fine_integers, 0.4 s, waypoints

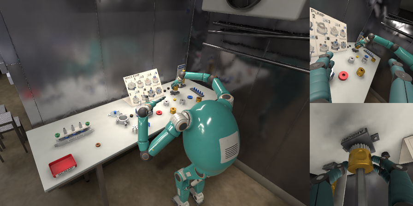R 727 -231 81, 53 -12 -84, 23 97 1, 51, tips 0 -38 145, 12 31 147, -12 31 147. L 376 235 238, 60 -80 -7, -71 -57 41, 126, tips 0 75 145, 12 -74 147, -12 -74 147. Base. Camera -654 872 960, 72 -44 -53, -50 -87 4
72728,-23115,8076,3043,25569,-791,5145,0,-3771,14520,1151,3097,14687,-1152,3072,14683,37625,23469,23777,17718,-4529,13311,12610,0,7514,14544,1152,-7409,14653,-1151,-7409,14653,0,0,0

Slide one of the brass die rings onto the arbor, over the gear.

69981,-22505,8988,3028,25598,-808,6759,0,-4693,14528,1151,4260,14677,-1151,4352,14688,37592,23502,23737,17713,-4530,13317,12610,0,7515,14544,1151,-7410,14652,-1152,-7410,14652,-29,44,4
